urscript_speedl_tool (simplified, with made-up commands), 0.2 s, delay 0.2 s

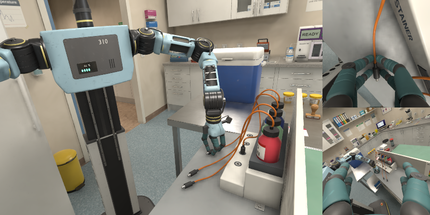R -224 -76 294, 85 29 44, 30 41 -86, 112, tips 19 -66 131, 19 66 131, -19 66 131, -19 -66 131. L 181 476 668, 3 100 0, 41 -1 -91, 2, tips 18 6 133, 19 -12 132, -19 -16 131, -19 16 131. Base. Camera 491, -4 37 93, 100 10 0

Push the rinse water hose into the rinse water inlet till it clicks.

right: speedl(in_tool([0.001, -0.001, 0.001, 0.00, 0.00, 0.00]), a=5)
right: rq_move(0)
right: set_thumb([0.000, 0.000, 0.000])
right: set_index([0.000, 0.000, 0.000])
right: set_middle([0.000, 0.000, 0.000])
right: set_ring([0.000, 0.000, 0.000])
left: speedl(in_tool([0.000, 0.000, 0.000, 0.00, 0.00, 0.00]), a=5)
left: rq_move(255)
left: set_thumb([0.000, -0.074, -0.109])
left: set_index([0.000, 0.072, -0.173])
left: set_middle([0.000, 0.082, -0.164])
left: set_ring([0.000, -0.077, -0.165])
set_base([0.000, 0.000, 0.00])
